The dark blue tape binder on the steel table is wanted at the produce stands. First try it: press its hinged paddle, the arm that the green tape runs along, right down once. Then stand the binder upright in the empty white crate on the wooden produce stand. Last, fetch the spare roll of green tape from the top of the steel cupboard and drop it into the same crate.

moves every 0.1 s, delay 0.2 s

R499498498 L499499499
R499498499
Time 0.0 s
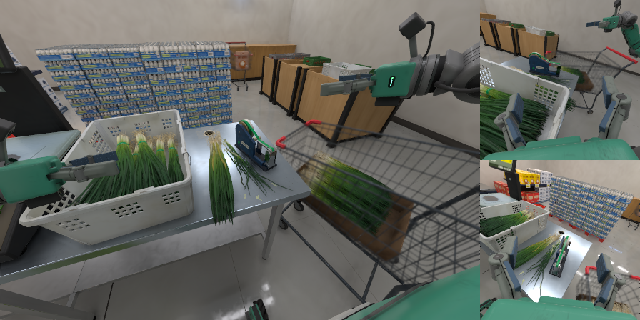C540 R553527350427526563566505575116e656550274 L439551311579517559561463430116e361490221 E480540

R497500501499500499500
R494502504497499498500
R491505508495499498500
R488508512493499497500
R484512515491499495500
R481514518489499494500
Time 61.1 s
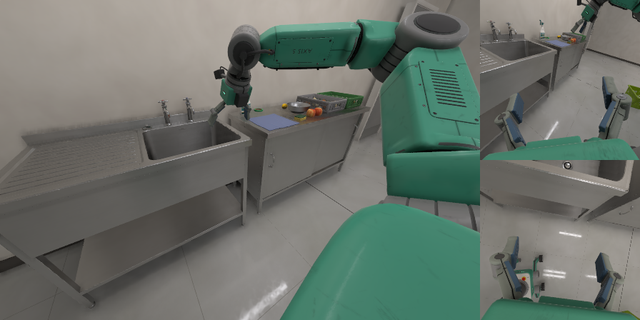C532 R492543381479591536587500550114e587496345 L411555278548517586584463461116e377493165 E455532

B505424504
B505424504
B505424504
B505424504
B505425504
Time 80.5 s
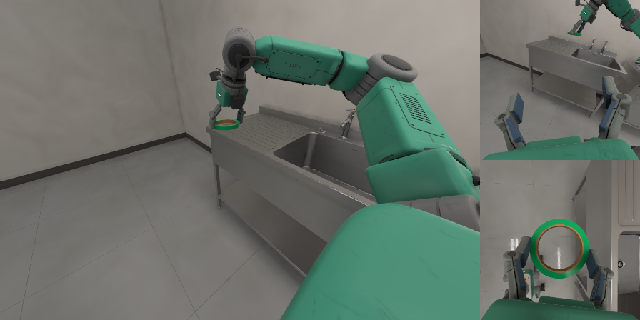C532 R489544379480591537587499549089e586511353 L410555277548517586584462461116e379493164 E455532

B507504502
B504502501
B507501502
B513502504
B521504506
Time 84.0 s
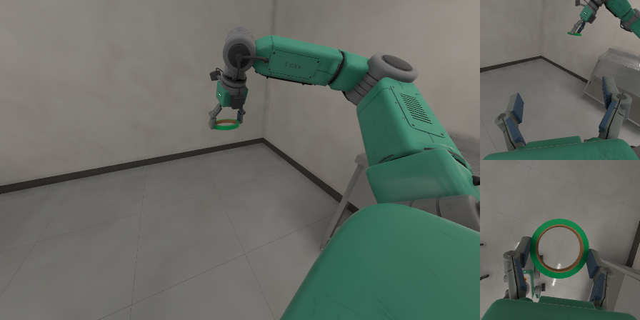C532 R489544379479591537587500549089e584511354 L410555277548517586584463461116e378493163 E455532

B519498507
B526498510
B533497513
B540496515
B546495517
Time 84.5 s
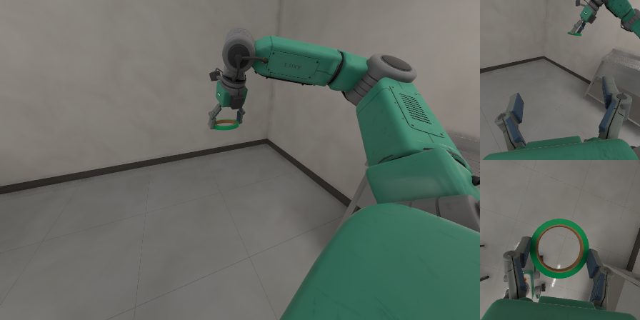C532 R488544380479591537587500549089e584511353 L410555278547518586584463461116e377493163 E455532

B552494519
B557494521
B562494523
B565494525
B569494526
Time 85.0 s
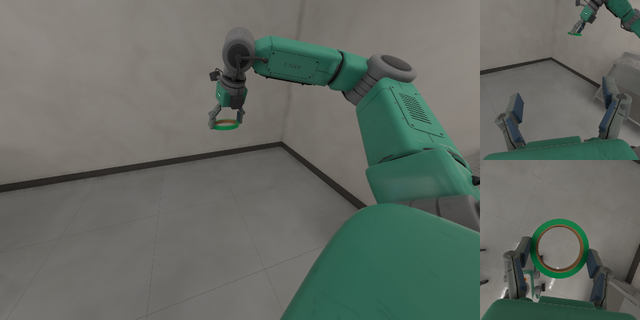C532 R488544380479591537587500549089e583511354 L410555277547518586584463461116e376493163 E455532

B571493527
B573493527
B574493528
B575493528
B574493528
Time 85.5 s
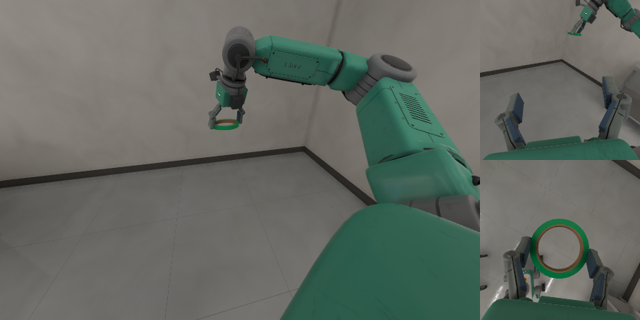C532 R488544379479591537587500549089e586511350 L410555277547518586584463461116e379493161 E455532

B574493528
B572494527
B569494526
B566494525
B562494524
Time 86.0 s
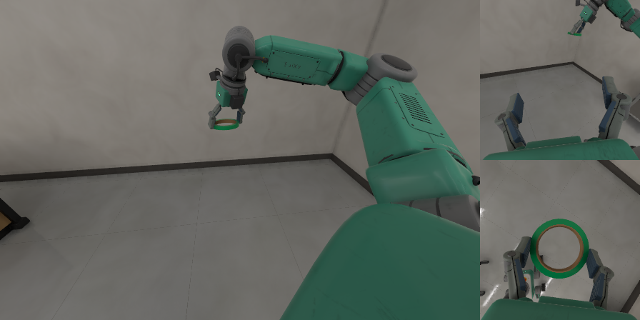C532 R488544379479591536587500549089e586511350 L410555277548518586584463461116e378493161 E455532

B559494522
B553494520
B547495518
B541496516
B535496513
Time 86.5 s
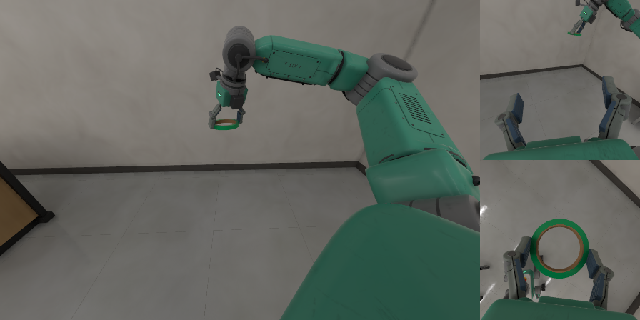C532 R489544379479591536587500549089e583511353 L410555277548518586584463461116e377493163 E455532

B529497511
B522498508
B514499505
B507499503
B504500503
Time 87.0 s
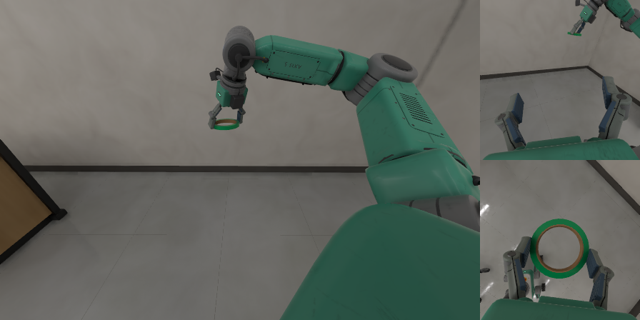C532 R489544379479591536587500549089e584511353 L410555277548518586584463461116e378493162 E455532

B508500506
B515500512
B524500518
B532500524
B539500530
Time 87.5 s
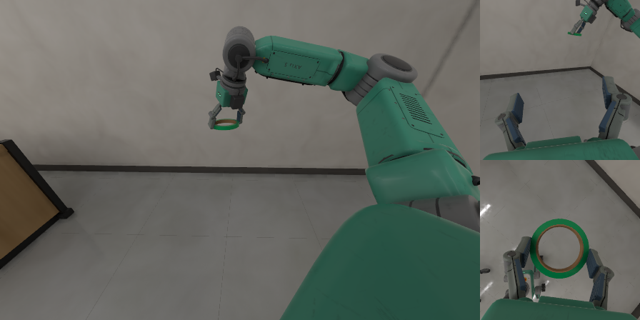C532 R488544380479591537587500549089e582511354 L410555277547518586584463461116e376493164 E455532

B545500535
B552501540
B557502544
B562502548
B566502551
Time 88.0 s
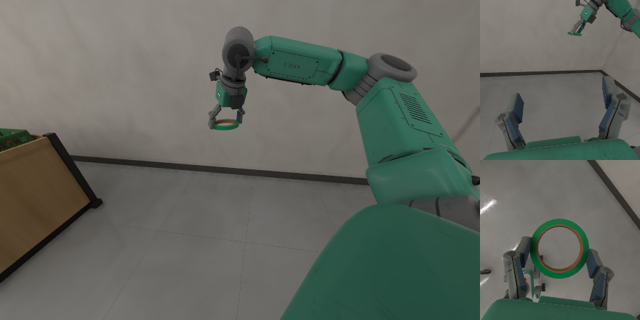C532 R488544379479591537587500549089e582511354 L410555277547518586584463461116e376493163 E455532

B569502553
B572502555
B574502557
B574503558
B574503558
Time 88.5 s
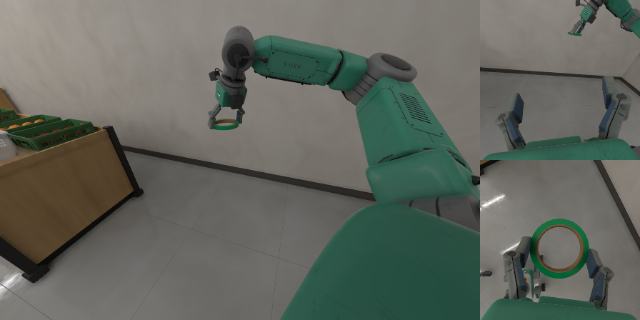C532 R488544379479591537587500549089e587511349 L410555277547518586584463461116e378494163 E455532

B573502556
B571502555
L501498498 B569502553
B565502550
B561502547
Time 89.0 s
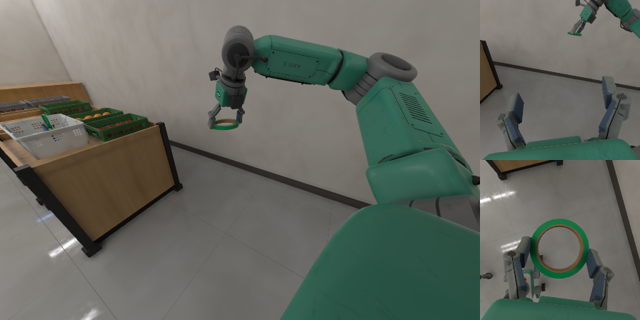C532 R488544379479591536587500549089e582511353 L410555277548518586584463461116e377493162 E455532

B555502543
B550501539
B543500534
B537500528
B529500522
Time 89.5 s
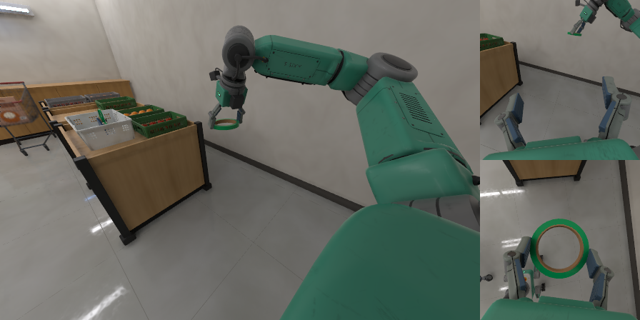C532 R489544379479591537587500549089e583511354 L410555277548517586584463461116e377493163 E455532

B522500517
B514500511
B506500505
B504501503
B508502504
